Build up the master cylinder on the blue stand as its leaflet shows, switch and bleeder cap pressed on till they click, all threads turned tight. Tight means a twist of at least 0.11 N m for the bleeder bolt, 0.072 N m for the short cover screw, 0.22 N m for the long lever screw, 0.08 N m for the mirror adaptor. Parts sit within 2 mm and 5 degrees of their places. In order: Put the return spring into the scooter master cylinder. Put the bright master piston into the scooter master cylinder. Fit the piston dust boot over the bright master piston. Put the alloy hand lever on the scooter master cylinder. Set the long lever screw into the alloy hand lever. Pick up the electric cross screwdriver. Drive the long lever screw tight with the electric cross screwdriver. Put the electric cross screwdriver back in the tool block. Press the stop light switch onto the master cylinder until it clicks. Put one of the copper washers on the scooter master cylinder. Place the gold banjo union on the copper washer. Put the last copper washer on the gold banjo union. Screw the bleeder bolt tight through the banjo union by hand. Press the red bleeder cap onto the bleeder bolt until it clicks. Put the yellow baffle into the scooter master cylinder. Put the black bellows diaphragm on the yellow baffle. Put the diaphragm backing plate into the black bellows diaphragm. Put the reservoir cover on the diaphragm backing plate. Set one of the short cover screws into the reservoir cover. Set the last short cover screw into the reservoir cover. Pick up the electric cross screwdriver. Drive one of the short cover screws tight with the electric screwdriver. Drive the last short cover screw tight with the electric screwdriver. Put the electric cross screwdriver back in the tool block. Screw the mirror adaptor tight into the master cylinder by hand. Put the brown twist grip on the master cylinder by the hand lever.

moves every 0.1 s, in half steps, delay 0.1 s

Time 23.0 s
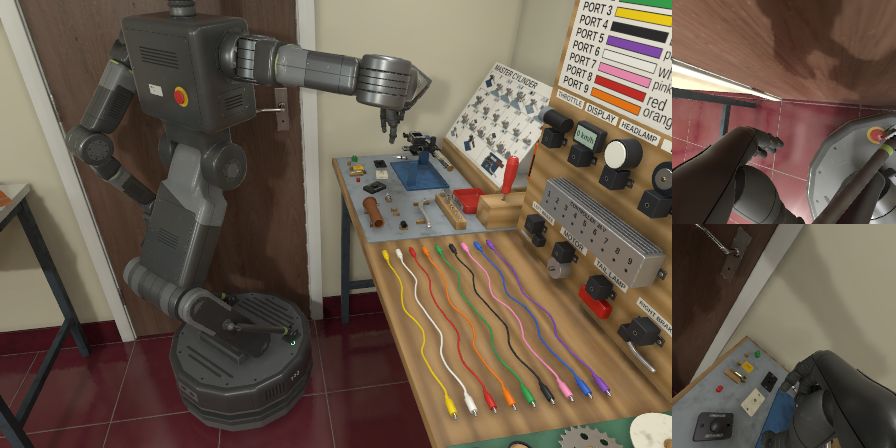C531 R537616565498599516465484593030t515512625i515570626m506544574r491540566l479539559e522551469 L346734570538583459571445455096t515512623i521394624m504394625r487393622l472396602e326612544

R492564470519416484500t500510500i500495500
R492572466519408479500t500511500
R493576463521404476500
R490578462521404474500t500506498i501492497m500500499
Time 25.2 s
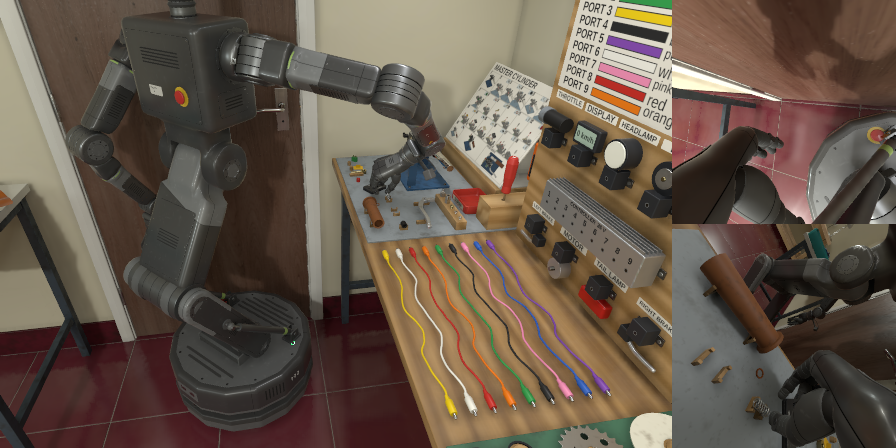C531 R534654549494591540401500485008t515530624i515563626m506544575r490540566l479539559e531561486 L346734570538583459571445455096t515512623i521394624m504394625r487393622l472396602e326612544

R500498491
R499498494
R501498497
hold
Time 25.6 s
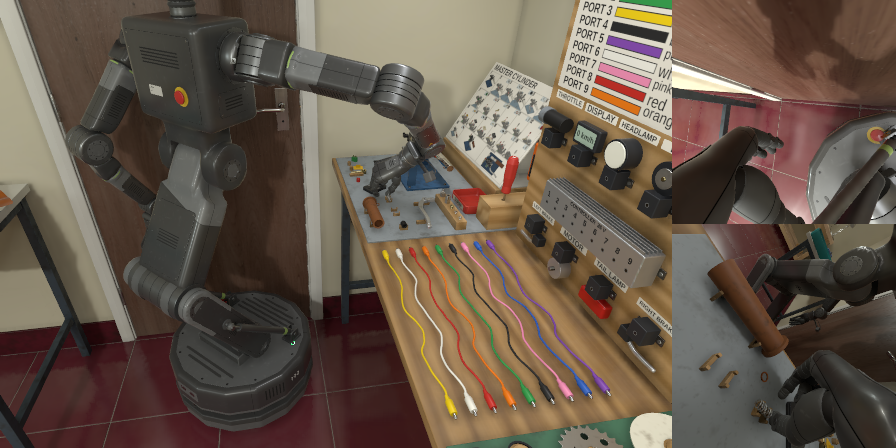C531 R534654547495591541401501485008t515530624i515563626m506544575r490540566l479539559e530561485 L346734570538583459571445455096t515512623i521394624m504394625r487393622l472396602e326612544

hold
hold
hold
R500486500
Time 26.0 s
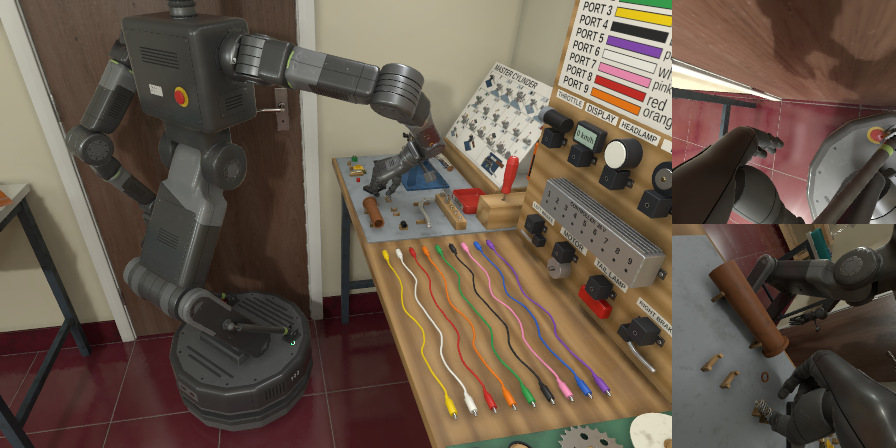C531 R534654547495591541401501485008t515530624i515563626m506544575r490540566l479539559e530561485 L346734570538583459571445455096t515512623i521394624m504394625r487393622l472396602e326612544

R504476498
R513478485
R521488471
R524494468
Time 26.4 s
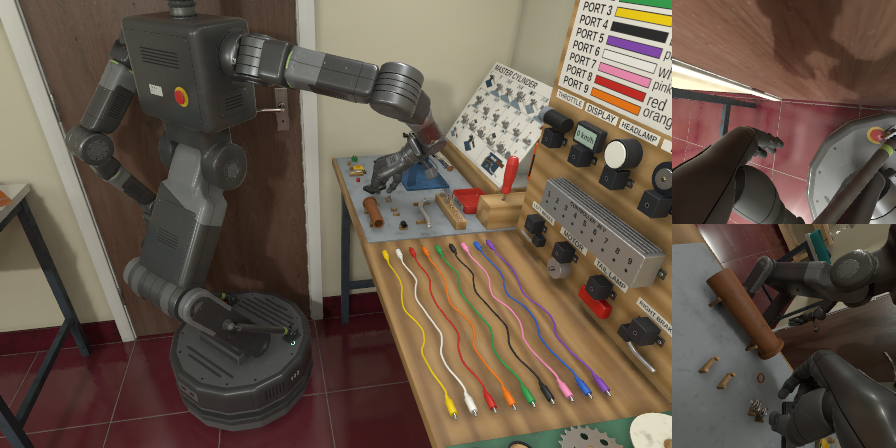C531 R535651545495591541401501485008t515530624i515563626m506544575r490540566l479539559e529559482 L346734570538583459571445455096t515512623i521394624m504394625r487393622l472396602e326612544

R520494472
R511496486
hold
hold
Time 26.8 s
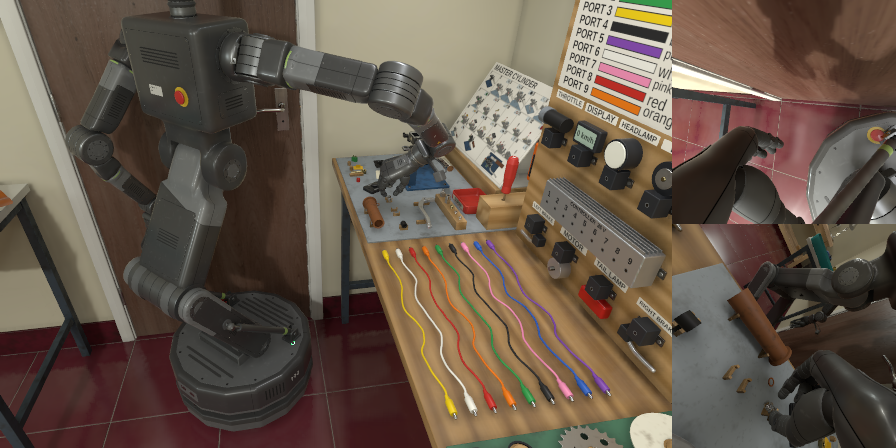C531 R539650540495591541401501485008t515530624i515563626m506544575r490540566l479539559e529558481 L346734570538583459571445455096t515512623i521394624m504394625r487393622l472396602e326612544

hold
R501510502
R501522502
R501526502
R499520503
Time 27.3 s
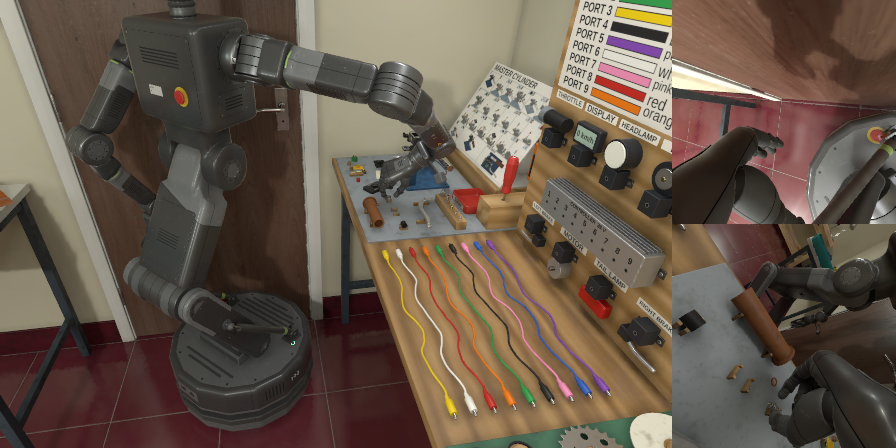C531 R539653540495591540401501486008t515530624i515563626m506544575r490540566l479539559e529560483 L346734570538583459571445455096t515512623i521394624m504394625r487393622l472396602e326612544

R499510503
hold
hold
Rt500503500i500496500
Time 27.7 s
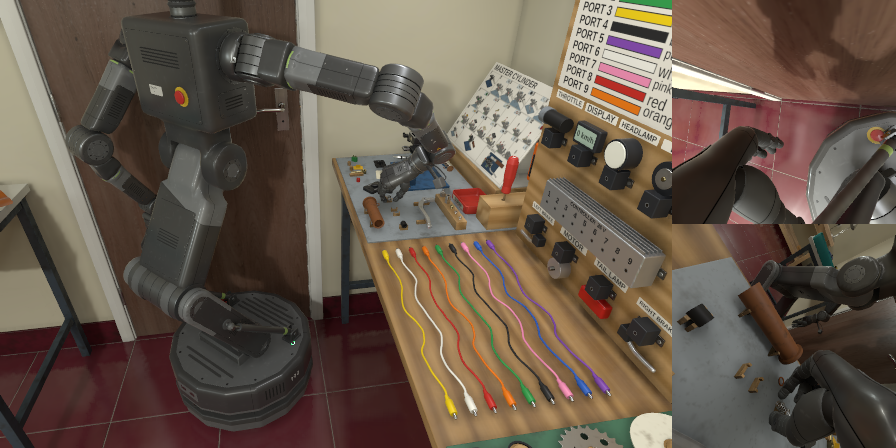C531 R539655540495591540401501485008t515530624i515563626m506544575r490540566l479539559e529560483 L346734570538583459571445455096t515512623i521394624m504394625r487393622l472396602e326612544

Rt500505500i501494500
Rt500505500i501494500
Rt500505500i501494500
Rt500501499i500498499
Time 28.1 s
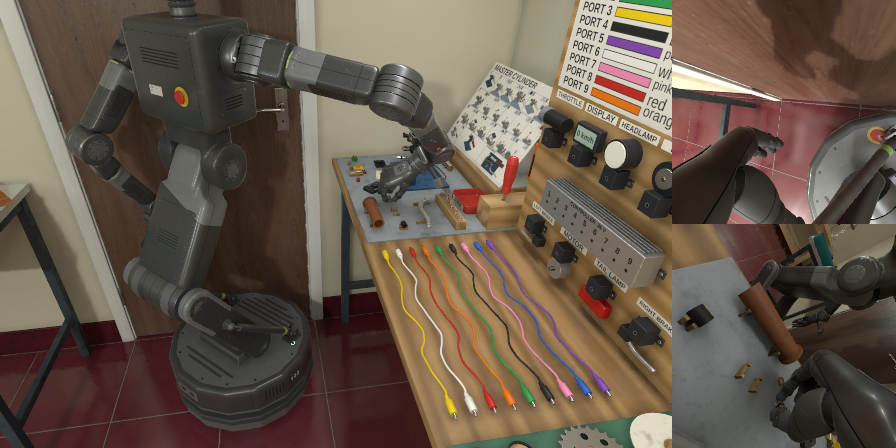C531 R539655540495591540401501485001t515534625i516558626m506544574r490540566l479539559e529560483 L346734570538583459571445455096t515512623i521394624m504394625r487393622l472396602e326612544

Rt501504499i501494498m500500498r500501499l500500499
Ri501495498m500500497r500500497l500500498
Rt501506499i501495499m500500497l500500497
Rm500500497r500500497
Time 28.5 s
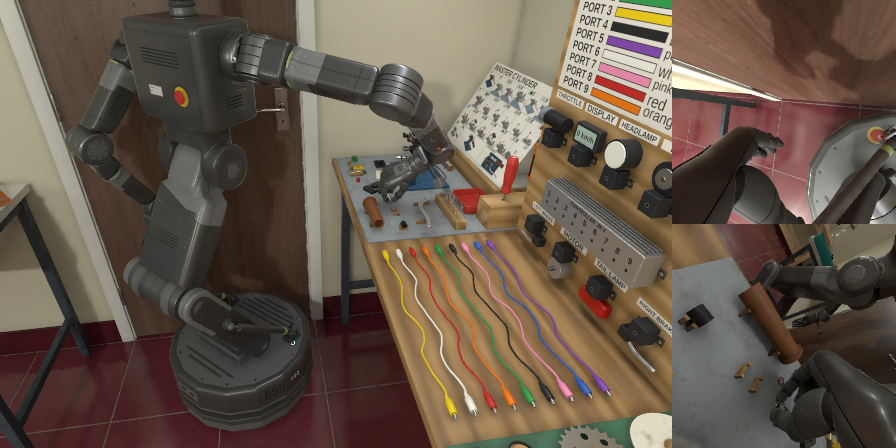C531 R539655540495591541401501485001t515534625i516557626m506544572r490540564l478540557e529560483 L346734570538583459571445455096t515512623i521394624m504394625r487393622l472396602e326612544

hold
Rm500500497r500501498l500501499
hold
Rm500499499r500499500l501499500
Rr500499500l501499500
hold
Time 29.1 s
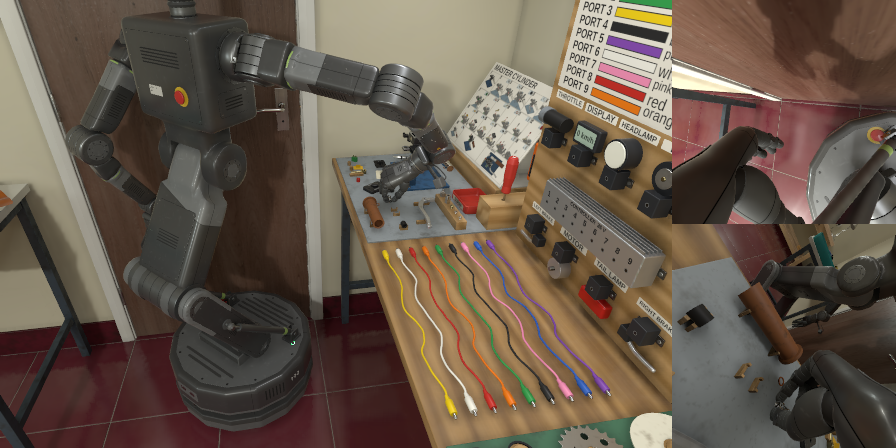C531 R539655540495591541401501485000t515535625i516557626m506543568r491539561l479539556e529560483 L346734570538583459571445455096t515512623i521394624m504394625r487393622l472396602e326612544

Rm500499499r500499499l501499500
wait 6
R499486503
R502472504
R505460511501502493500
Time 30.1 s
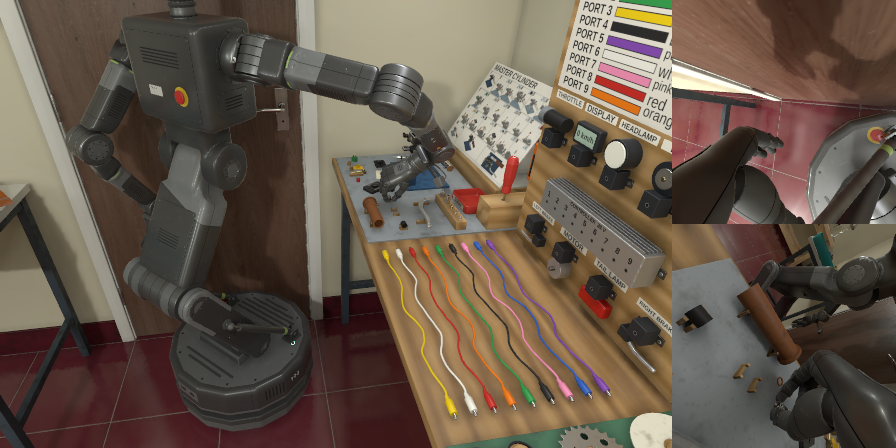C531 R539653540495591540401501486000t515535625i516557626m506542568r491539561l479538556e529559482 L346734570538583459571445455096t515512623i521394624m504394625r487393622l472396602e326612544

R510454520501502484500
R521440537501502466500
R529432548501504448500
R535432561503506434500
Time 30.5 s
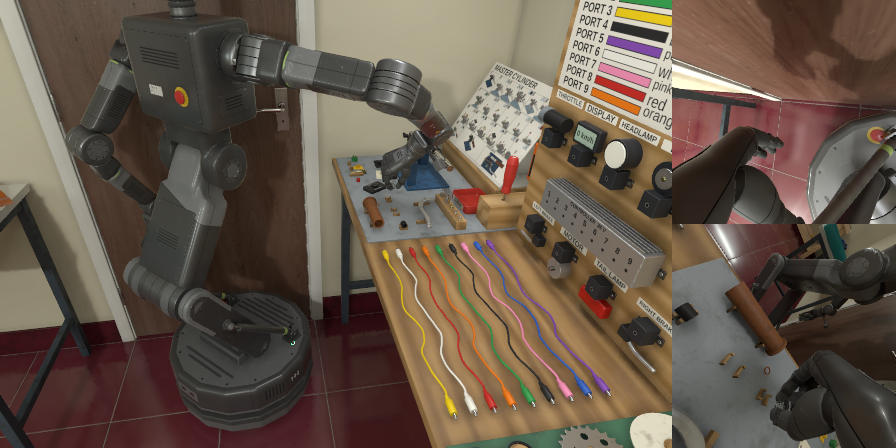C531 R544643545514590541403521487000t515535625i516557626m506542568r491539561l479538556e526555476 L346734570538583459571445455096t515512623i521394624m504394625r487393622l472396602e326612544

R537440564504508427500
R541448569503508420500
R542458571502508419500
R542470571503508420500
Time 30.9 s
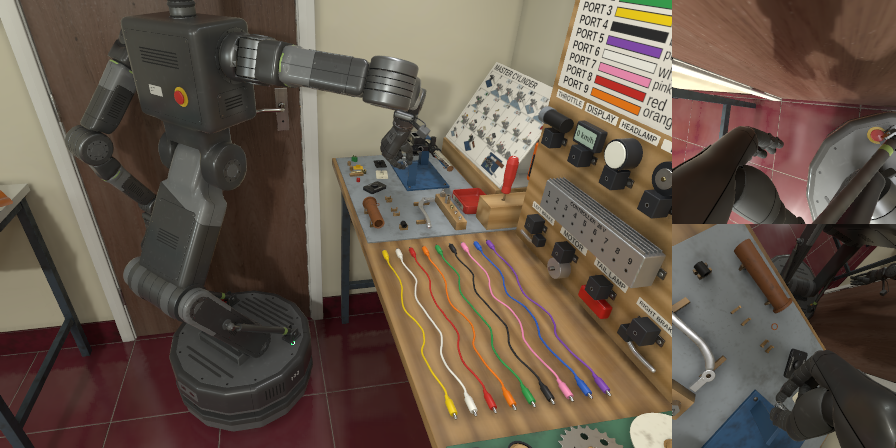C531 R553632558559570541426567493000t515535625i516557626m506542568r491539561l479538556e526553475 L346734570538583459571445455096t515512623i521394624m504394625r487393622l472396602e326612544

R543480572503510420500
R546492571503510420500e535524574
R546502571504512422500e536536594
R542516562503510434500
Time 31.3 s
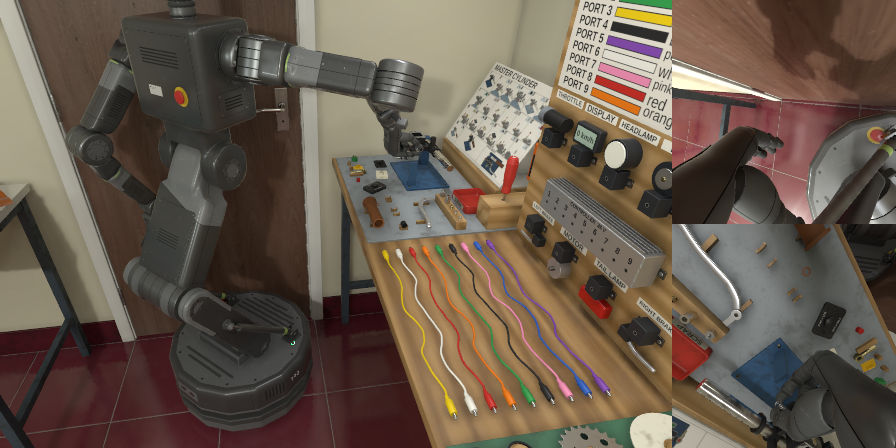C531 R563627571588529538469595499000t515535625i516557626m506542568r491539561l479538556e532558488 L346734570538583459571445455096t515512623i521394624m504394625r487393622l472396602e326612544

R533532548502508450500
R522540527500504469500
R513538512
R505536502497502495500
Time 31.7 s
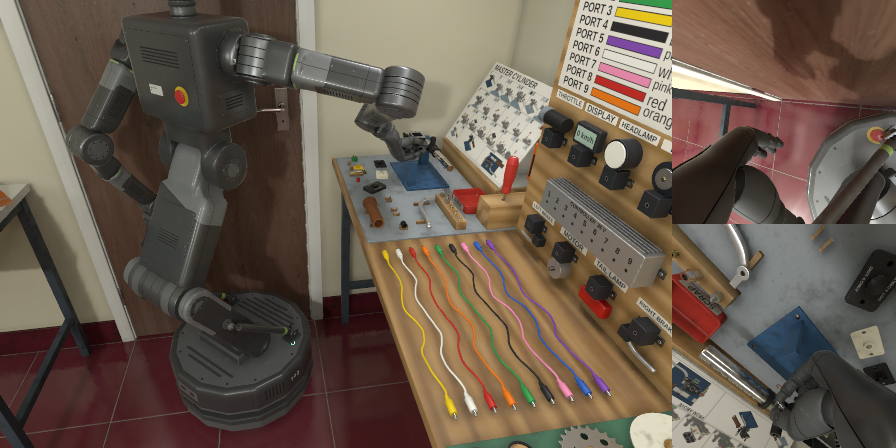C531 R568633578593507535492600502000t515535625i516557626m506542568r491539561l479538556e534566500 L346734570538583459571445455096t515512623i521394624m504394625r487393622l472396602e326612544

R503530501
R500520500
R501510502
hold
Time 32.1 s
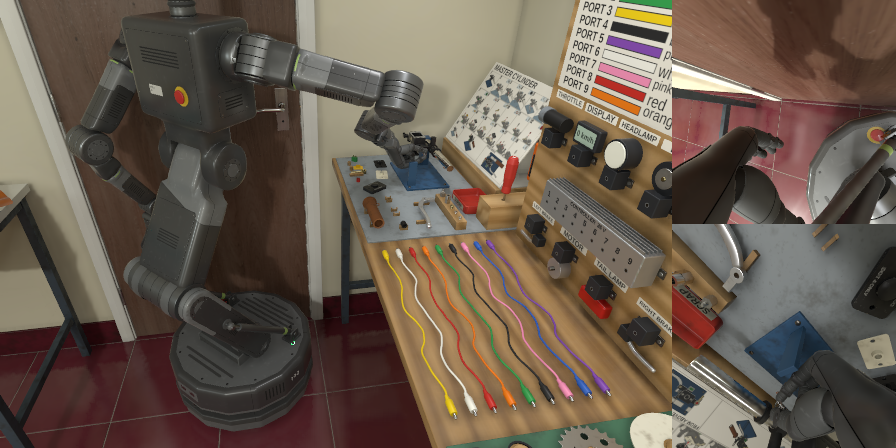C531 R568637578594506535493600501000t515535625i516557626m506542568r491539561l479538556e534568502 L346734570538583459571445455096t515512623i521394624m504394625r487393622l472396602e326612544

R501500502
hold
hold
R499498507500490500500
R498498514500480500500
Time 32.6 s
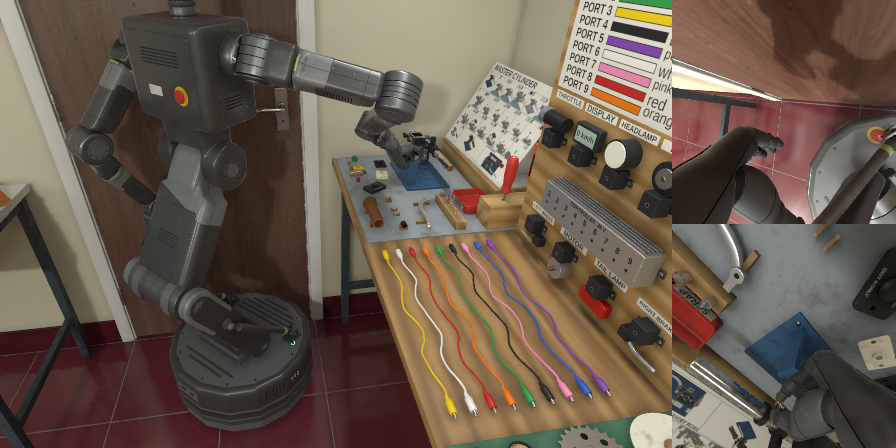C531 R568637578594506535493600501000t515535625i516557626m506542568r491539561l479538556e534568502 L346734570538583459571445455096t515512623i521394624m504394625r487393622l472396602e326612544

R497496517500478500500
R496496520500480500500
R496498520498488501500
R497500521498494501500
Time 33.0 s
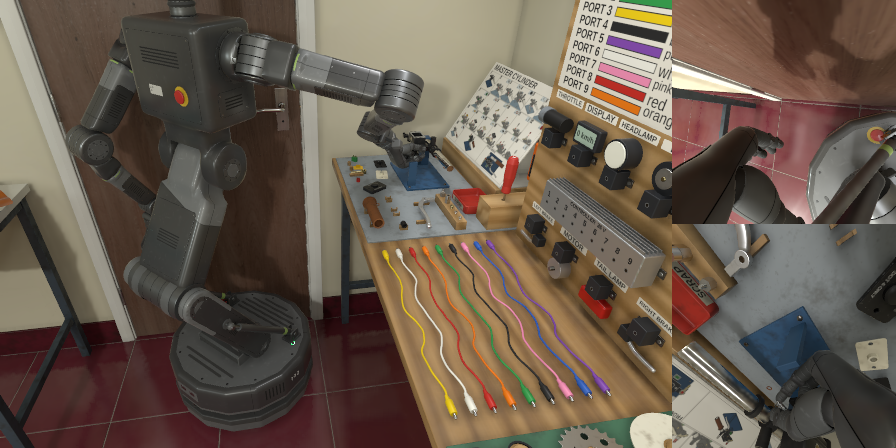C531 R567637582588506548493600500000t515535625i516557626m506542568r491539561l479538556e534567499 L346734570538583459571445455096t515512623i521394624m504394625r487393622l472396602e326612544

R496498524
R496498524t500504499m500500499l500500499
R498498519
R498498510r500500499
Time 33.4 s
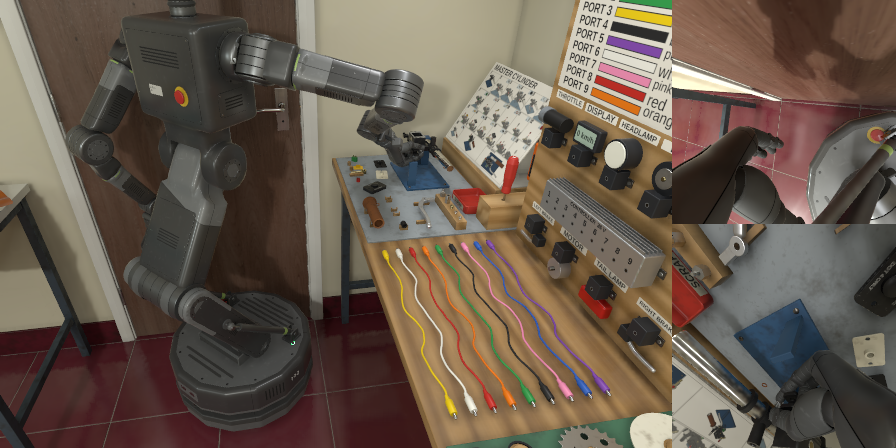C531 R567637585587507549492600499000t516534625i516557626m506542567r491539561l479538555e534567502 L346734570538583459571445455096t515512623i521394624m504394625r487393622l472396602e326612544

hold
hold
Ri500497499r500499499
R498498505
R497498508
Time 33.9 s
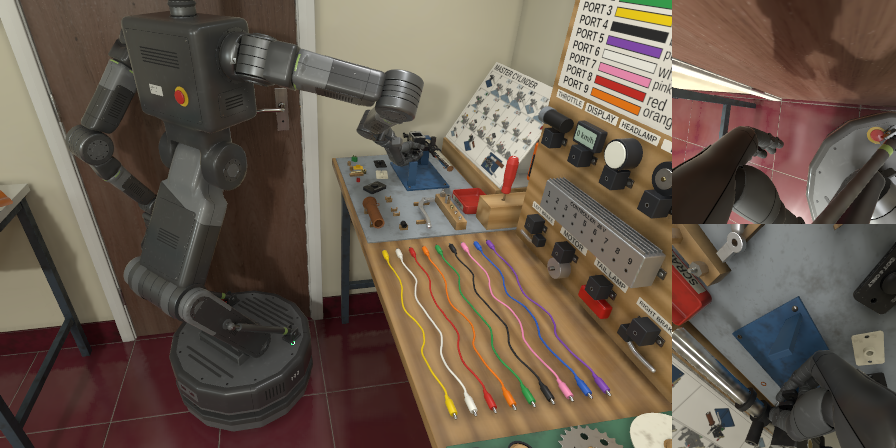C531 R567637585587507548493600499000t516535625i516557626m506542567r491538560l479538555e534567502 L346734570538583459571445455096t515512623i521394624m504394625r487393622l472396602e326612544

R499498512
R497500513r499500499
R499500512
Ri500498499
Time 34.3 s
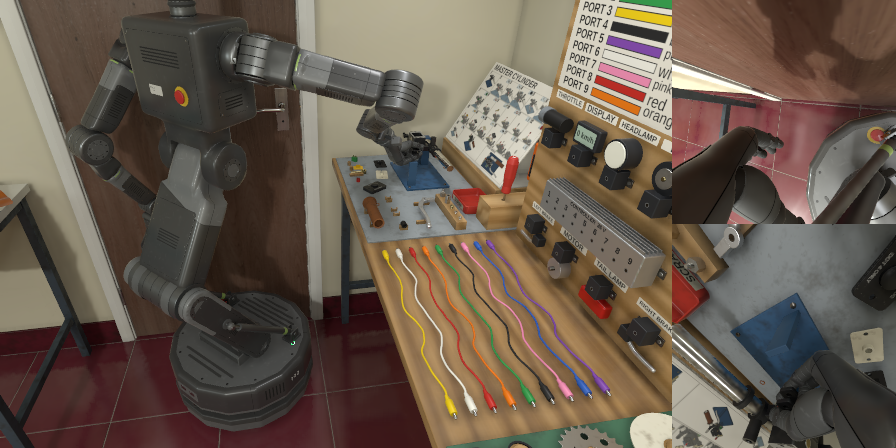C531 R566637587587507548493600499000t516535625i516558626m506542567r490538559l479538554e534568503 L346734570538583459571445455096t515512623i521394624m504394625r487393622l472396602e326612544

hold
Rt499503499
hold
Rt499502500
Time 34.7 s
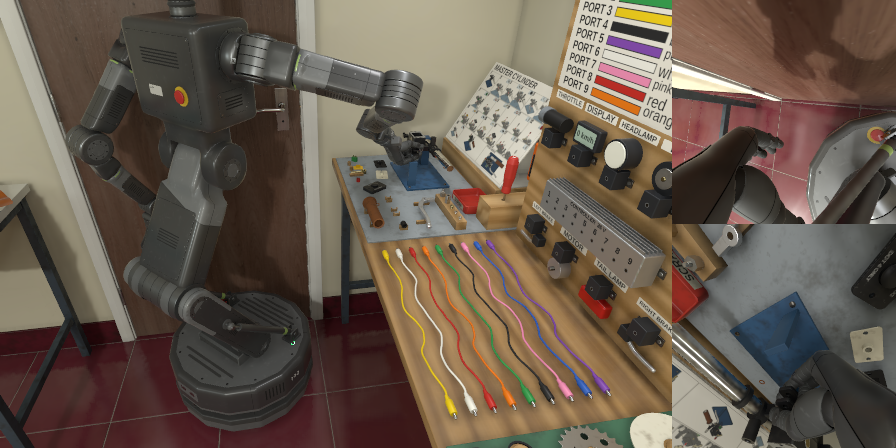C531 R566637587587507548493600499000t516535625i516558626m506542566r490538559l479538554e534568504 L346734570538583459571445455096t515512623i521394624m504394625r487393622l472396602e326612544

Rt500501500i500499500
Rt500499500i500501500
Ri500502500
Rt500498500i500503500
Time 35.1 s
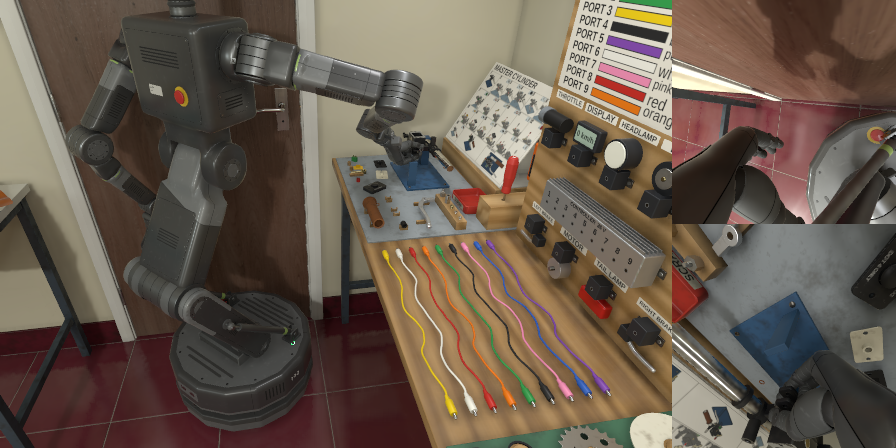C531 R566637587587507549492600499002t517534625i516558626m506542566r490538559l479538554e534568504 L346734570538583459571445455096t515512623i521394624m504394625r487393622l472396602e326612544

R499498503t500497500
Rt499494500i499507500m500500501r500500501l500500501
Rt499488499i499511499m500501504r500501503l500500502
Rt498488499i499513499m500500505
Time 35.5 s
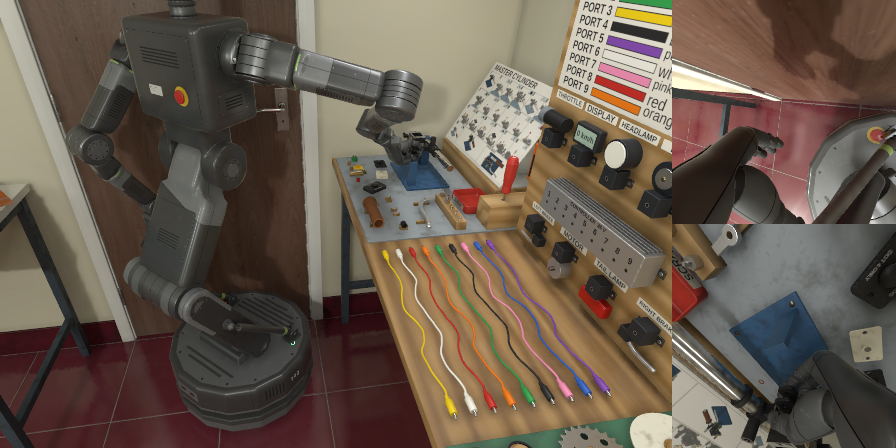C531 R566637587587507549492600499012t516527625i515566626m507543568r490538560l479538555e534568504 L346734570538583459571445455096t515512623i521394624m504394625r487393622l472396602e326612544

Rt499493500i500508500m500501505r500502505l501500502
Rm500501504l501500502
Rm500501504
Rm499501504l500500501
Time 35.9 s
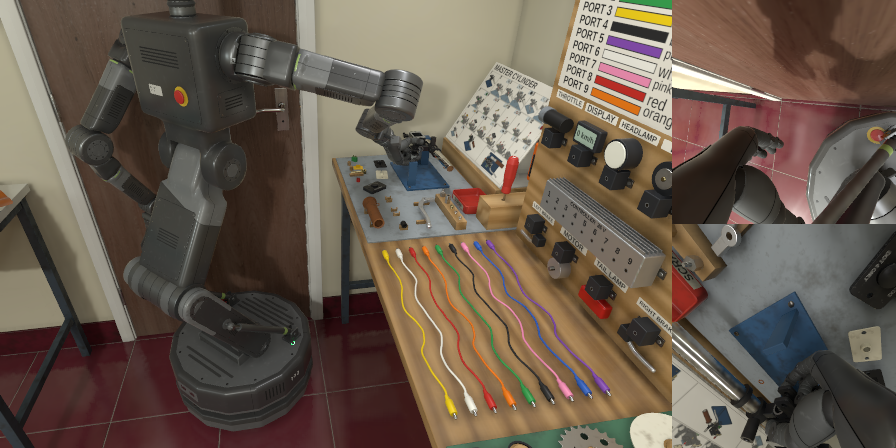C531 R566637587587507549492600499024t515520625i515574626m507543572r490540565l479538558e534568504 L346734570538583459571445455096t515512623i521394624m504394625r487393622l472396602e326612544

R499500498m499501504r500500501l500500501
R497500495
R499500485m500501503l500501501
R501500479
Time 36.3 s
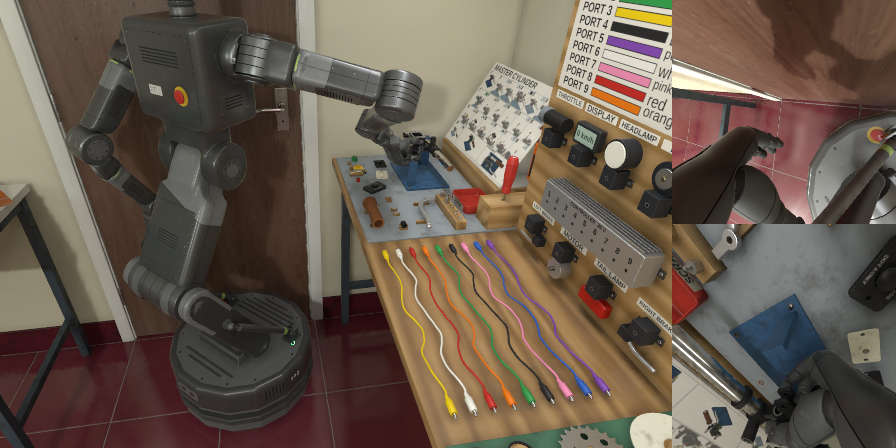C531 R566637586587507548492600499024t515520625i516574626m506544576r490540566l479538559e534568502 L346734570538583459571445455096t515512623i521394624m504394625r487393622l472396602e326612544

R504500471500506500500m500500501
R503500470500512500500m500500499
R503498474500520500500
R500498482500524500500
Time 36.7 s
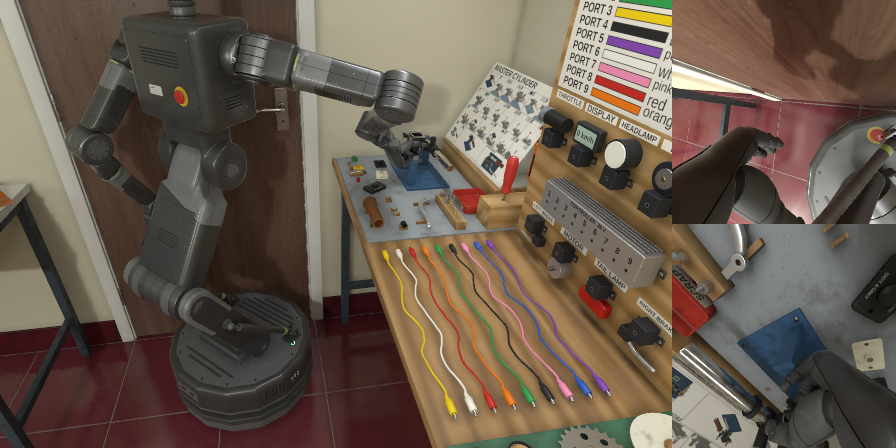C531 R566637579590507542492600500024t515520625i516574626m506544576r490540566l479539559e534567499 L346734570538583460571445455096t515512623i521394624m504394625r487393622l472396602e326612544

R501498493500518500500m500499499
hold
hold
hold
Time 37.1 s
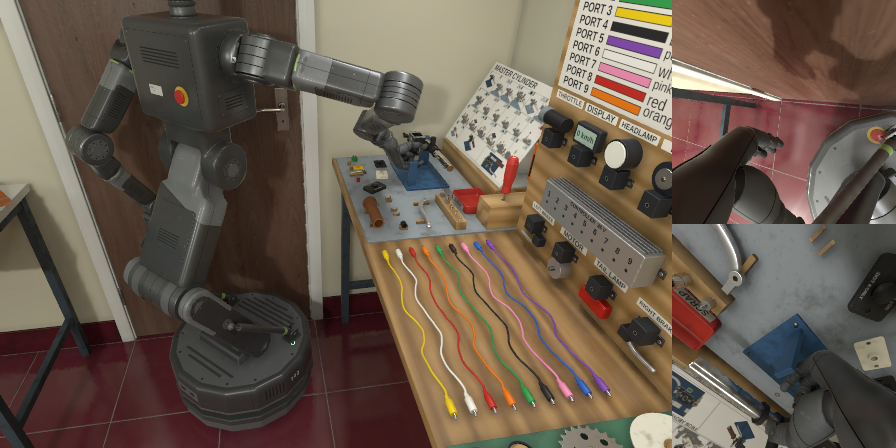C531 R567637578593507535492600501023t515520625i516574626m506543575r490540566l479539559e534568501 L346734570538583459571445455096t515512623i521394624m504394625r487393622l472396602e326612544

Rt500506500i500495500
R499500503
Rt500506500i500494500
Rt500505500i500494500
Rt500504499i500495499m500500499r500501499
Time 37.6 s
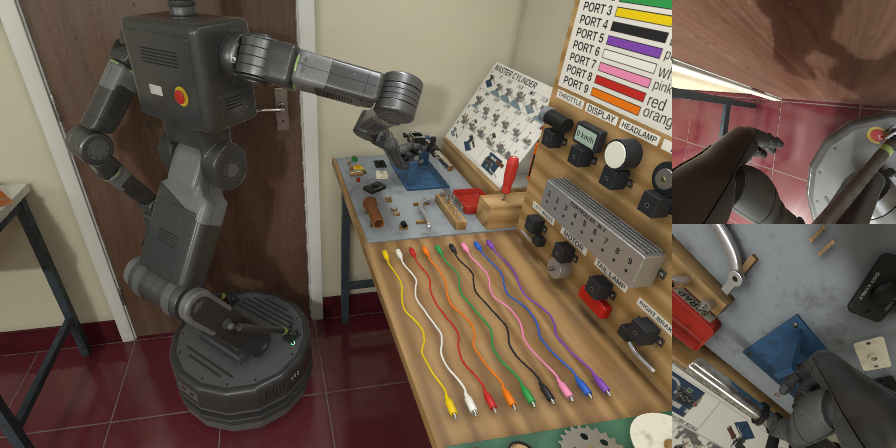C531 R567637578593507535492600501014t515526625i516568626m506543575r490540566l479539559e534568501 L346734570538583459571445455096t515512623i521394624m504394625r487393622l472396602e326612544

Ri499497500r500501500
hold
Rr500500501
Rm500501501
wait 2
R496466497512506514500
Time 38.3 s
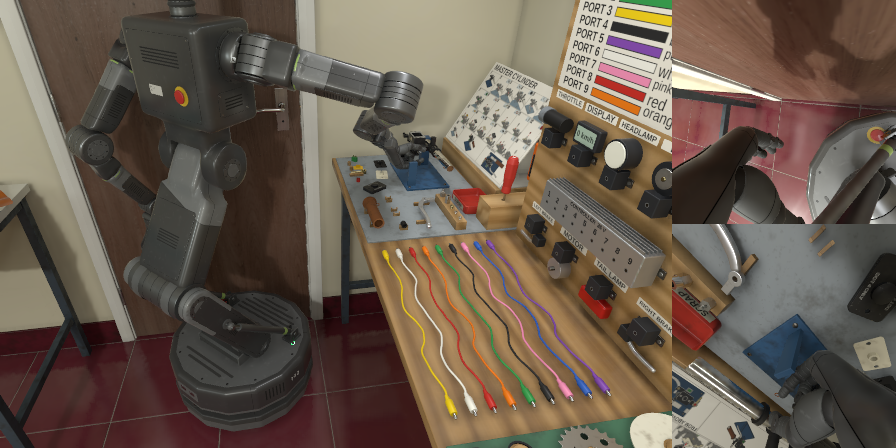C531 R567637578593507535492600501009t516530624i515564626m506544575r490540566l479539559e534568501 L346734570538583459571445455096t515512623i521394624m504394625r487393622l472396602e326612544

R496434496527512531500
R491410504547522550500
R486416521561530564500
R481428538571542570500
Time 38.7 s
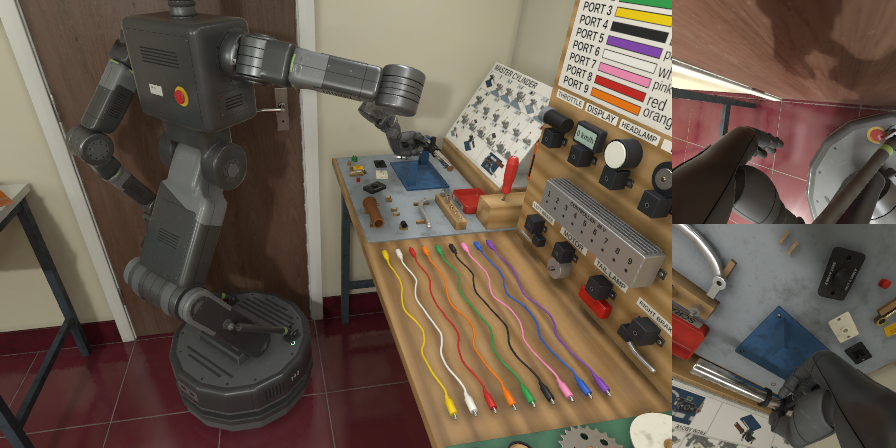C531 R565624578593526527466589529009t516530624i515564626m506544575r490540566l479539559e532560490 L346734570538583460571445455096t515512623i521394624m504394625r487393622l472396602e326612544

R480446550571550570500e496476484
R480462559566558565500
R482472563562566561500
R479484571558574558500
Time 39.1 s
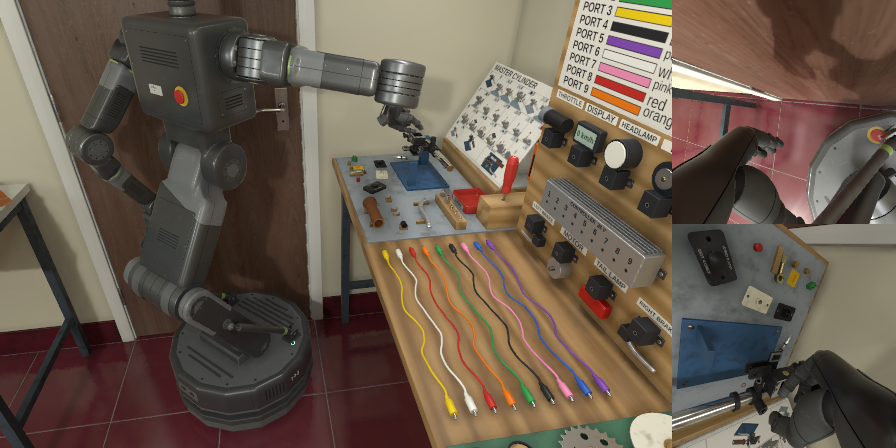C531 R561617586583554515454552572009t516530624i515564626m506544575r490540566l479539559e532557489 L346734570538583459571445455096t515512623i521394624m504394625r487393622l472396602e326612544

R478494576554580554500
R476514590546584547500
R474532600537582538500
R474556605528568529500e505558618
